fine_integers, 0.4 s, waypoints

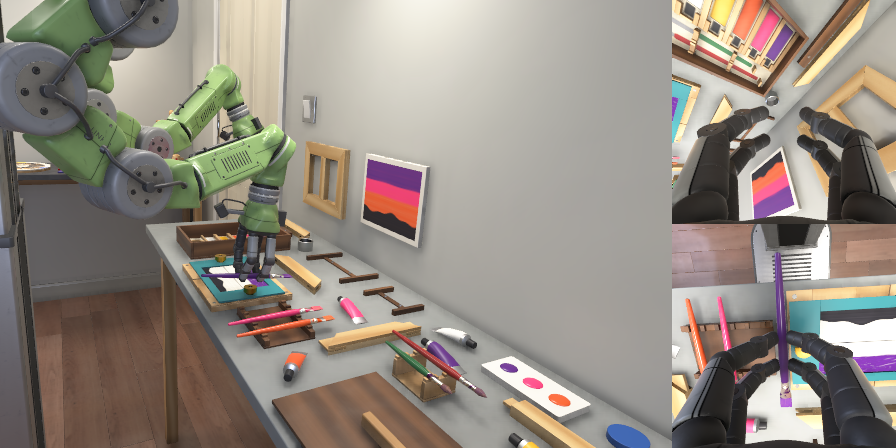R 318 -59 76, -15 0 -99, 3 100 0, 5, tips 18 -12 146, 18 9 146, -18 10 146, -18 -11 146. L 506 354 230, 44 -16 -88, 76 60 27, 33, tips 19 24 146, 18 -25 146, -18 -24 147, -18 24 146. Base. Camera 4 -924 419, 49 84 -25, 87 -49 7
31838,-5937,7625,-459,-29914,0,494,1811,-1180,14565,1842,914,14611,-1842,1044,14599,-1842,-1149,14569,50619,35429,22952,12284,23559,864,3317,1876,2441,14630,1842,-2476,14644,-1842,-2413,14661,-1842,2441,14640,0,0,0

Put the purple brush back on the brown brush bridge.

34240,-10200,3563,-430,-31363,103,0,1811,192,13837,1842,-1125,13576,-1842,-1062,13580,-1842,1063,13454,50612,35428,22926,12285,23562,868,3371,1848,2512,14640,1842,-2480,14650,-1842,-2443,14668,-1842,2482,14632,5,4,0
